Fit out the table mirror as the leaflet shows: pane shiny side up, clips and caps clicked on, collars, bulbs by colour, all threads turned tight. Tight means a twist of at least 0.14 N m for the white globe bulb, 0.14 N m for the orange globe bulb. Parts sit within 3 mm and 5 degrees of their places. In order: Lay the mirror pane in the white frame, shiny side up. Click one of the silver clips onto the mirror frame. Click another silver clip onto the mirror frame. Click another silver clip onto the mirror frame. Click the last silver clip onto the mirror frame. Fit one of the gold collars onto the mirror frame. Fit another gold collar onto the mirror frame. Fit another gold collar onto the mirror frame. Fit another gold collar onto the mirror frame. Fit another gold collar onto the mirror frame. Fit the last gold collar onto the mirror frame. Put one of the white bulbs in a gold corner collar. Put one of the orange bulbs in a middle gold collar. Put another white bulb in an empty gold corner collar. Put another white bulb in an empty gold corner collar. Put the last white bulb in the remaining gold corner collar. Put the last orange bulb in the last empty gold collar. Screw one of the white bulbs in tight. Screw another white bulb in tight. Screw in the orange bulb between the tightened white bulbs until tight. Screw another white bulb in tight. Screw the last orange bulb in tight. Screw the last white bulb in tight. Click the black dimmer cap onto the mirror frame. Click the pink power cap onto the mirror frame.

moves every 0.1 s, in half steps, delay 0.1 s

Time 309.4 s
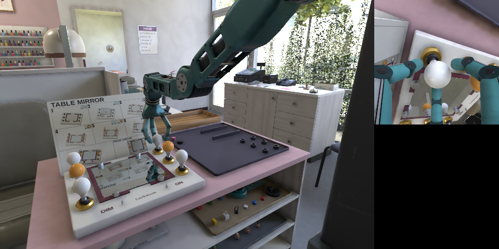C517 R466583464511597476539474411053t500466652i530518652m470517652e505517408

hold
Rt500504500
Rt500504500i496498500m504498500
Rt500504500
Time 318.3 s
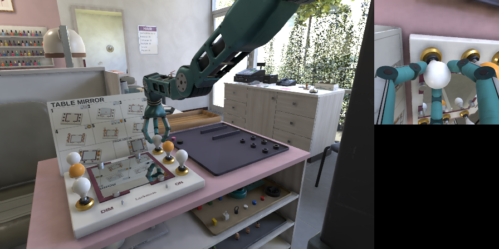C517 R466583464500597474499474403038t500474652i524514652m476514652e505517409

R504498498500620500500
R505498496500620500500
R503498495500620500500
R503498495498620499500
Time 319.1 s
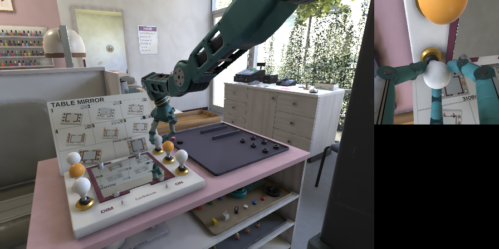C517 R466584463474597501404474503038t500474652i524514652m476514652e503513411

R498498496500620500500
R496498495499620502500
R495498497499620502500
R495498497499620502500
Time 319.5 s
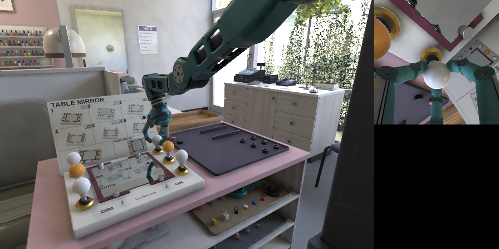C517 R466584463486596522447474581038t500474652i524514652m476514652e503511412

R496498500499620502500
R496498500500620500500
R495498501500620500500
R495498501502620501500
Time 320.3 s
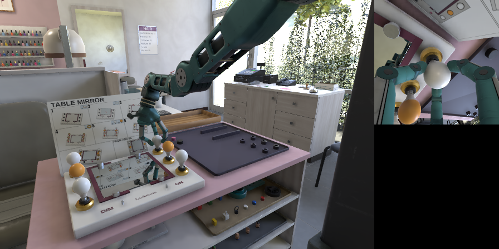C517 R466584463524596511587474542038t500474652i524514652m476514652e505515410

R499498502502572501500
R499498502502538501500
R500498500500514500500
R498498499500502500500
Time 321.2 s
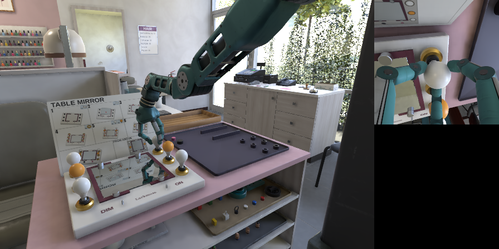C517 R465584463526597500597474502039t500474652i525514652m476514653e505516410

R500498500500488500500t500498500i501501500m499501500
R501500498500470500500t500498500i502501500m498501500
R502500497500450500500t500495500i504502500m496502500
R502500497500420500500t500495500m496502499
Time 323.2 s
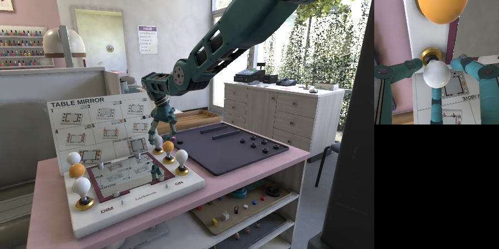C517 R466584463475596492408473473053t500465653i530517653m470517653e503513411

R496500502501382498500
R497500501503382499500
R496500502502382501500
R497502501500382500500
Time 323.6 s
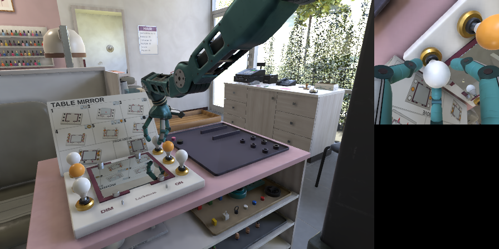C517 R466584464489597476459474413053t500465653i530517653m470517653e504516409

R497500501500384500500
R497500501502404501500
R497500501502430501500
R500500500500462500500
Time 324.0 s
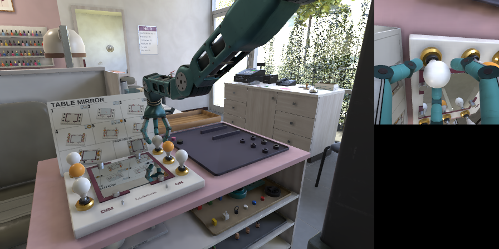C517 R466584464508597476528474408053t500465653i530517653m470517653e505517408

hold
R502500501499498502500
hold
hold
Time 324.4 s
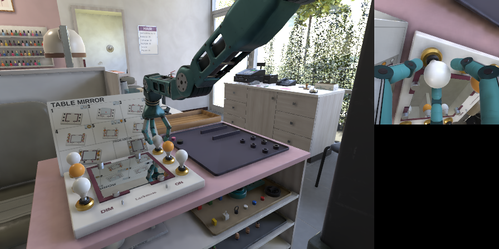C517 R466584464510597476539474412053t500465653i530517653m470517653e505517409

Rt500504500i497498500m503498500
Rt500506500i495497500m505497500
Rt500506500
Rt500506500i495497500m505497500
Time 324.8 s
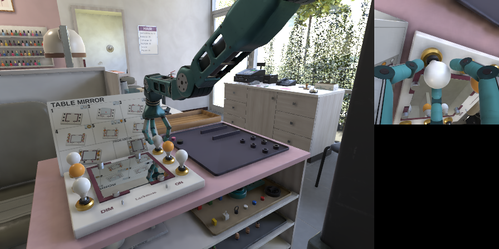C517 R466584464510597476539474411045t500470653i527516653m473516653e505517409

Rt500506500i495497500m505497500
Rt500506500i499500500m501500500
Rt500504498i495497498m505497498
Rt500508496i488493495m512493495
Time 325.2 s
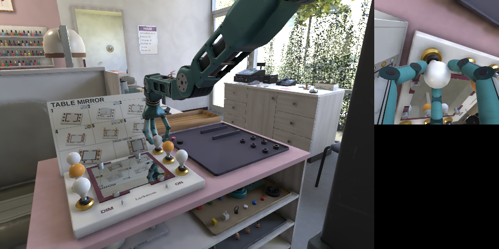C517 R466584464510597476539474411041t500474653i526515653m474515653e505517409

Rt500513494i482490492m518490492
Ri482490491m518490491
R500498500500504500500i482490492m518490492
R500498500500524500500
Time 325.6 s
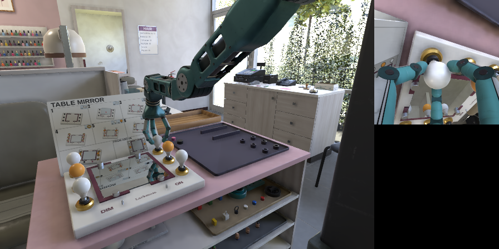C517 R466584464510597476538474411038t500475652i524514652m476514652e505517409

R502498501500550500500
R503498499500582500500
R504498498498604499500
R504498498498618499500
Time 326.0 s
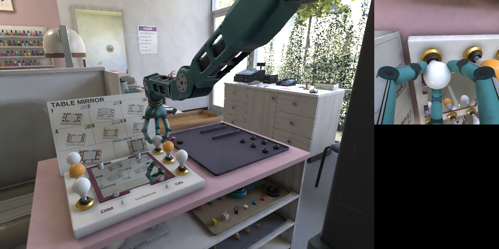C517 R466584464499597474499474403038t500475652i524514652m476514652e505517408

R504498498500620500500
R505498496501620498500
R503498495498620499500
R502498497498622499500
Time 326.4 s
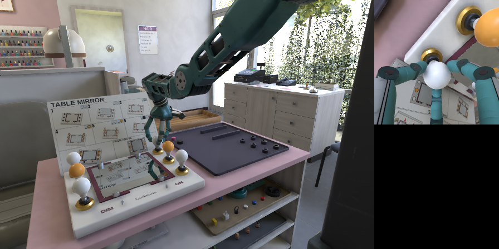C517 R466584464479597486421474445038t500475652i524514652m476514652e503515409

R500498496500620500500
R500498496500620500500
R499498495499620502500
R499498495499620502500
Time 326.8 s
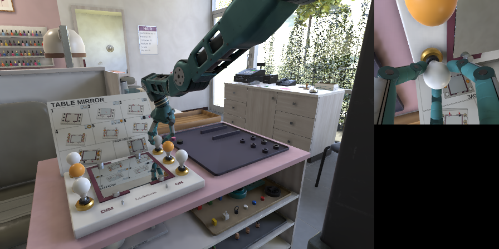C517 R466584463475597507406474523038t500475652i524514652m476514652e503512411

R498498496499620502500
R496498495499620502500
R495498497499620502500
R497498498499620502500
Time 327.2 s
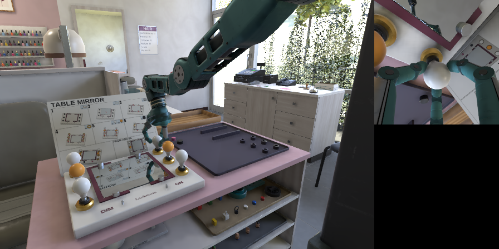C517 R466584463486596522447474580038t500475652i524514652m476514653e503512412

R496498500500622500500
R496498500500622500500
R495498501502622501500
R496496502501620503500
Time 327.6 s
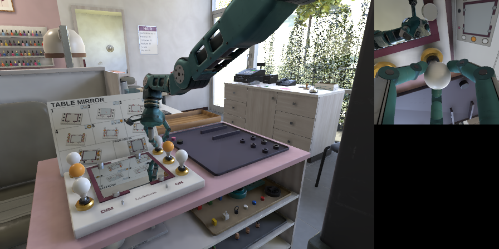C517 R466585463510596524535474590037t500475652i523513652m475514653e503512412

R498496503501622503500
R500496504502622501500i484492492
R501494503502620501500
R501494503502600501500
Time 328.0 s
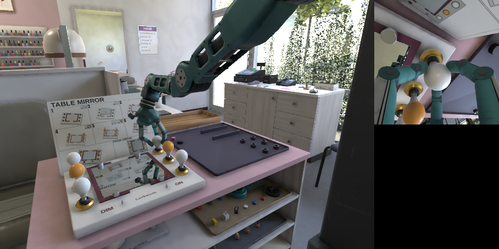C517 R465585463524597511586474543037t500476652i523514652m476514653e504514411

R501494503502574501500
R502494501503542499500i482491492
R501494498i483492492m518490491
Ri483492493m518490491
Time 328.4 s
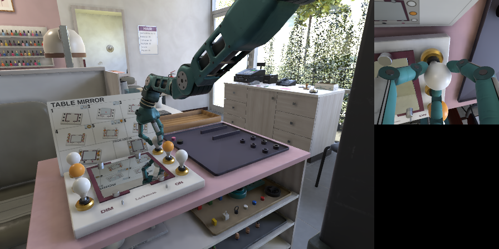C517 R465585463525597500597475502037t500476652i524514652m476514653e505516410

Ri483492493m518490491
Rt500509497i487494495m513493494
Rt500503499i495498498m505497498
Rt500499500i501500500m499500500
R501494498501498498500t500499500
R501494498500490500500t500498500i501501500m499501500
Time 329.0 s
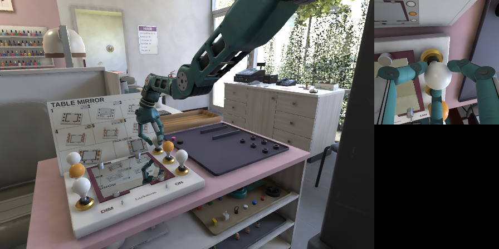C517 R465584463526597501597474503041t500474653i526515653m474515653e505516410

R501496498500470500500t500498500i501501500m498501500
R501498498500450500500t500494499i504502499m495503499
R502500497501420498500t500488499i509505499m491505499
R503502495500396500500t500484500i513508500m488507499
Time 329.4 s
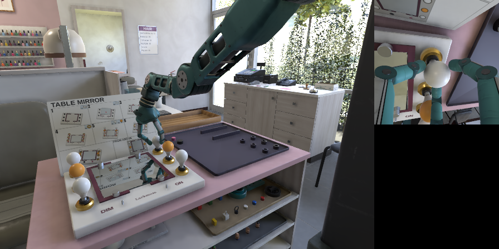C517 R466584463524597510590474535051t500467652i529517652m470517653e505515410

R503502495500382500500i510506501m491505500
R505500496498380499500i505503500
R504498498498380499500
R503498499500382500500
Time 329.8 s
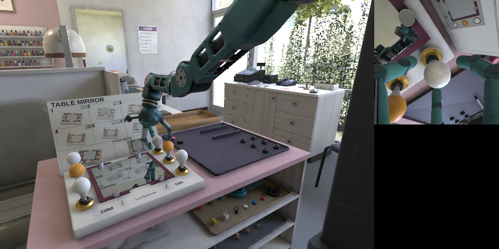C517 R466584463511597524543474587073t500455652i539522653m462522653e504514411

R505500499500382500500
R505500499498382499500
R504500500499382497500
R502498501501380498500
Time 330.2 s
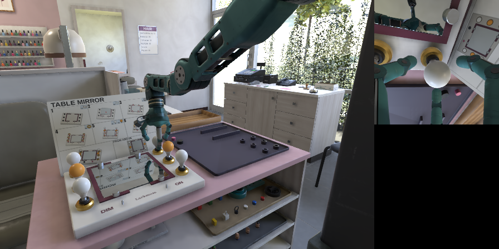C517 R466584463488597523455474585073t500455652i539522652m461522653e503511412

R503492502500380500500
R505482503500380500500
R509472505500382500500
R511462504501382498500
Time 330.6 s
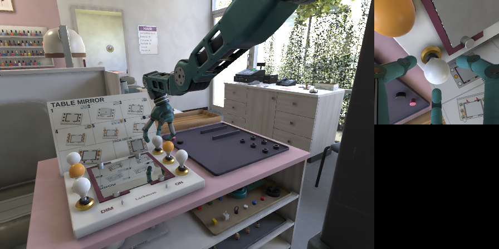C517 R467581463474596506406473523073t500455652i539522652m461522653e504514411

R510452511501380498500
R508450514501380498500
R501466514500380500500
R495486513500384500500
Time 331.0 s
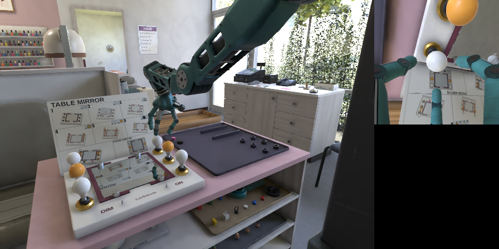C517 R469572465477597488415474454073t500455652i539522652m461522653e505515410

R492498509501404498500
R492500505501428498500
R504500486500448500500
R520500470502458501500
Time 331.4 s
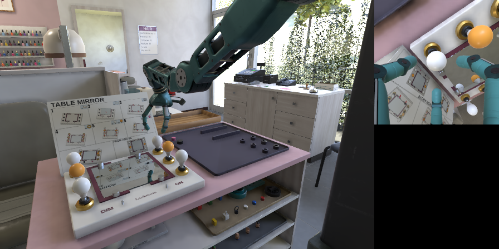C517 R468571466490597476462474411073t500455652i539522652m461522653e505515410

R537502450500458500500
R541500443500452500500
R535500449499458502500
R524500463499470502500
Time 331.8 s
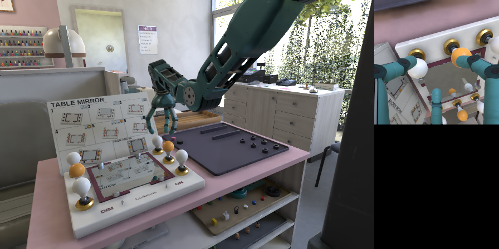C517 R476571455498597475491475404073t500455652i539522652m461522653e512528401

R513500482498484499500
hold
hold
hold
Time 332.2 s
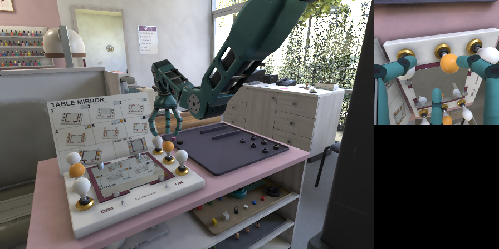C517 R477572453500597474498474403073t500455652i539522652m461522653e513530399

hold
R500488500e500490500
R500472500e500474500
R499458502e500460500
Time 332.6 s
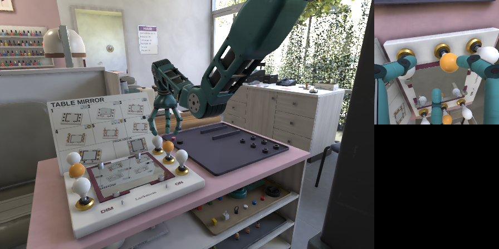C517 R477569453500597474498474403073t500455652i539522652m461522653e513528399

R500452500e500456500
R500454500e500456500
R500466500e501460498
R500484500
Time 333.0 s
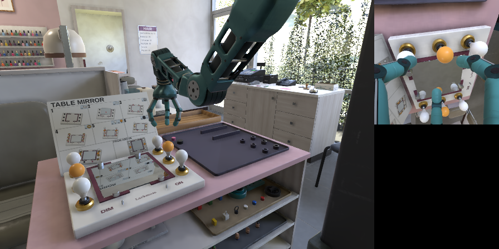C517 R477560453500597474498474403073t500455652i539522652m461522653e513519399

hold
hold
hold
hold
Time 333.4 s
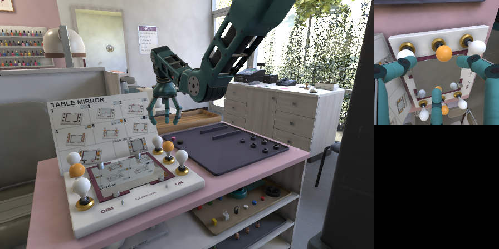C517 R477560453500597474498474403073t500455652i539522652m461522653e513518399

B499500500
B492500500
B479500500
B463500500
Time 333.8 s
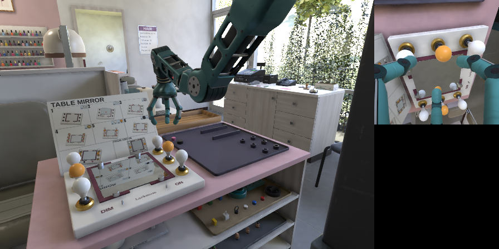C517 R478560452500596474498474404073t500455652i539522652m461522653e513518398

B450500500
B442500499
B438500499
B439500499
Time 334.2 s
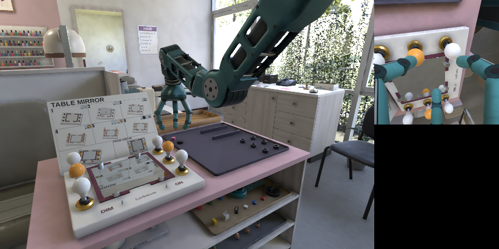C517 R491559431500597474498474403073t500455652i539522652m461522653e526518377

B445500500
B456500500
B469500500
B484500500
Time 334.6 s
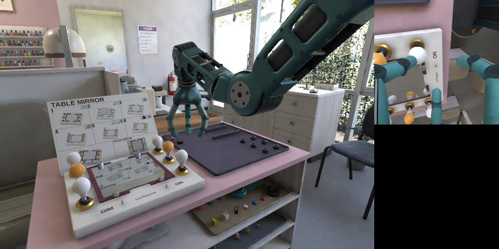C517 R501559414500597474498474403073t500455652i539522652m461522653e536518361

B496500503
B501500506
B501500506
hold
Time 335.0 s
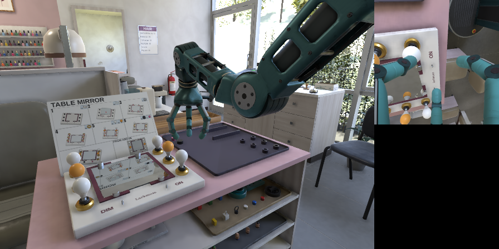C517 R500560414500597474499474403073t500455652i539522652m461522653e536518360

hold
hold
hold
hold
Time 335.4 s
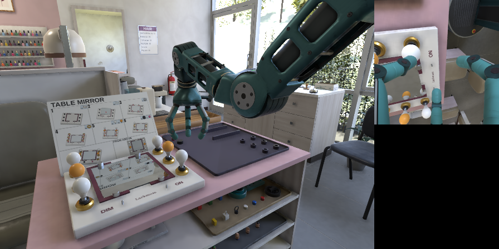C517 R500559413500597474499474403073t500455652i539522652m461522653e536518359

hold
R489512514500486500500
R481522528500472500500
R471534543500458500500
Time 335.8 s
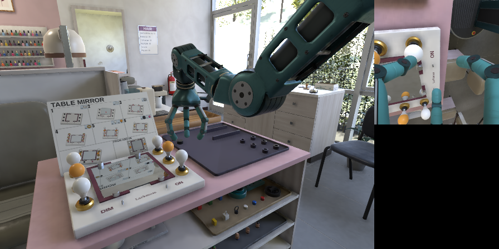C517 R497562416503597474508474404073t500455652i539522652m461522653e534516361

R466540552500452500500
R468536546502458501500
R478524533501470503500
R488512516501484503500
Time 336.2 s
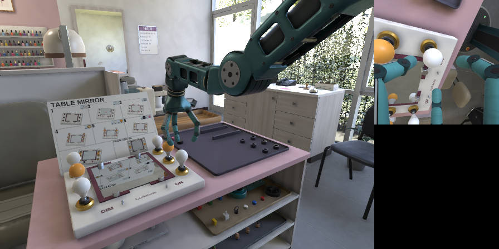C517 R492569425510596475535473410073t500455652i539522652m461522653e530507369

R497502505502494501500
hold
R501500498
R501504498t500503500i498499500m503499500
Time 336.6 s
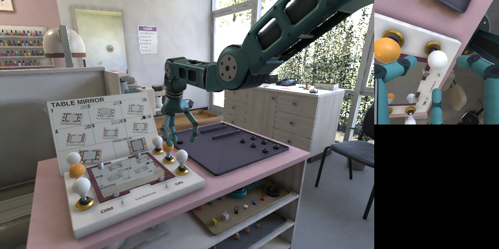C517 R491569425510597476537474411073t500455652i539522652m461522653e529506369

R502518497t500505500i496498500m504497500
R502534492t500505500
R503542490t500505500i496498500m505497500
R505542489t500505500i496498500m505497500
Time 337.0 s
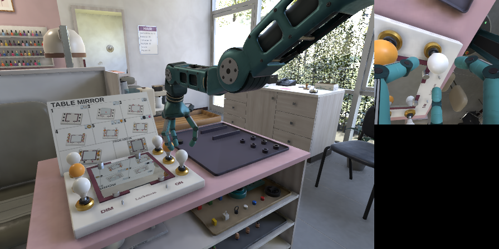C517 R492575424510596476537474411064t500460652i535520652m465520653e530507368

R503536490t500505500i496498500m505497500
R502530492t500505500i496498500m505497500
R503524495t500505500i496498500m505497500
R502518497t500505500i496498500m505497500
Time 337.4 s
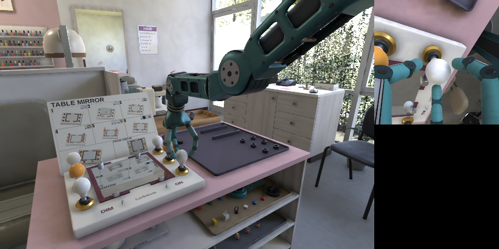C517 R493581422510596476537474411051t500467652i531518652m471517653e530509367

R501510498t500505500i496498500m505497500
Rt500505500i496498500m505497500
Rt500505500i496498500m505497500
R500500500500502500500t500505500i496498500m500500499
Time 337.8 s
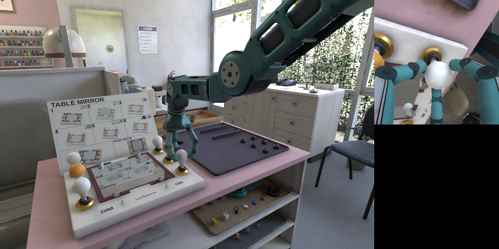C517 R493582422510597476537474411041t500473652i527516652m476514653e530509367

R502500501500506500500t500505500i501500500m500500499
R502500501500512500500t500502499i497498499m505497498
R502502501500528500500t500506497i491495496m512493496
R503502499500550500500t500509495i485492494m517490493
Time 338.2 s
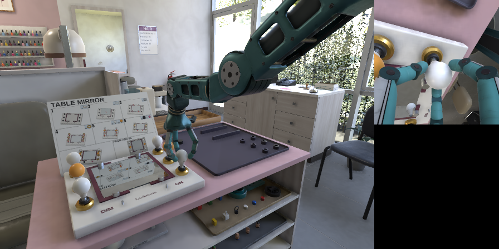C517 R493583422509597475531474409040t500475652i527515652m476514653e530509367

R504502500500580500500t500510496i485492494m516491493
R505502499500604500500i485492494m516491493
R505502499500618500500t500511496i484491494m517491493
R505502496498620499500i483491493m518490492
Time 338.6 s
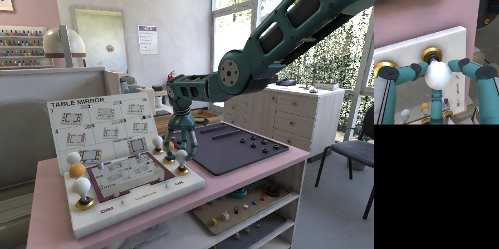C517 R493583422493597475474474407037t500476651i525515652m477513652e530508368

R503502495498620499500
R501502494498618499500
R501502494498620499500
R500502493498618499500
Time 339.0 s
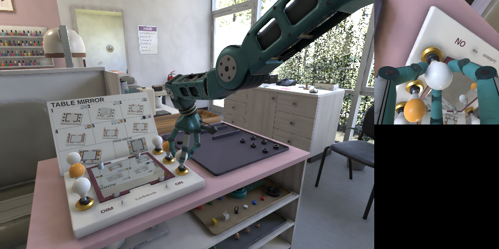C517 R494583422475596491409474467036t500476651i525515652m478513652e529505369

R497502493500620500500
R495502492500618500500
R494502494499620502500
R493502496499618502500
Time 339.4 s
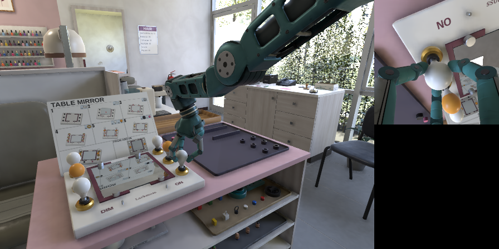C517 R494583422476597511411474537036t500476652i525515652m478513652e528504370

R492502498499618502500
R489500498498618503500
R491502499500620504500
R490502501501620503500
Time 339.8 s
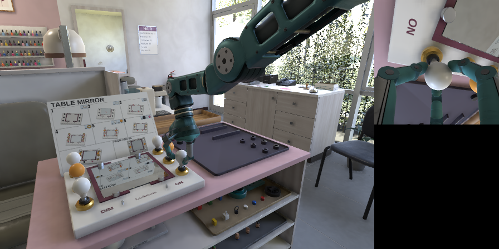C517 R494583421495597526477474594036t500476652i525515652m478513652e528503371

R489502503501620503500
R490502505501620503500
R491502506501620503500
R493502508501620503500
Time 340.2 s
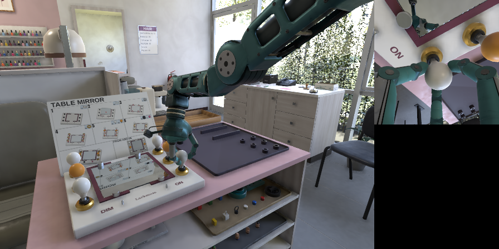C517 R493583421516596521555474579036t500476652i525514652m477513652e529504371

R493500508503618502500
R495498509503614502500
R498498508502596501500
R498496508502572501500
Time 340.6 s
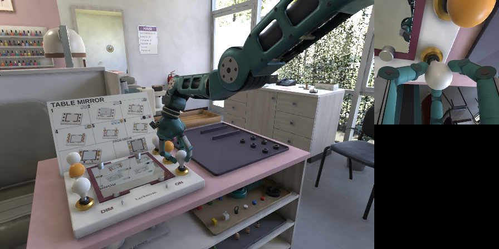C517 R493583421526596504595474517036t500476652i525515652m477513652e530507369

R499496506502538501500
R500496504502514501500
hold
hold
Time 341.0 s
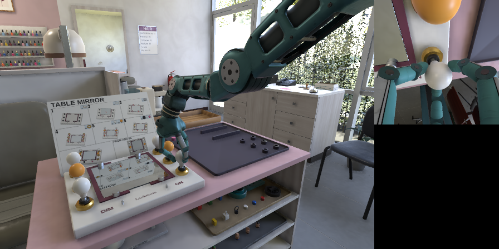C517 R492583421526597499597474500036t500476652i525515652m477513652e531508369

Rt500509497i487494496m514493495
R500498504503496499500t500503499i496498499m505497499
R500498504503492499500t500499500i501500500m499500500
R501498503501486498500t500499500
R499498502500470500500t500498499i502501499m499501499
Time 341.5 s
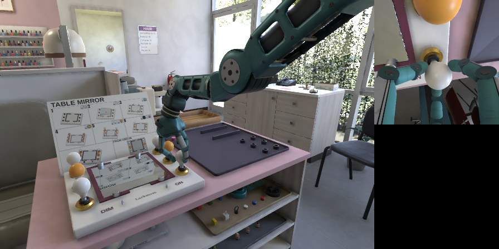C517 R492583421526597501597474502040t500475652i526515652m475514653e531508368

R500500500500448500500t500498499m499500499
R504500498500418500500t500493500i505503500m496502499
R505498496500394500500t500493501m496502499
R503500495498382499500i502501501
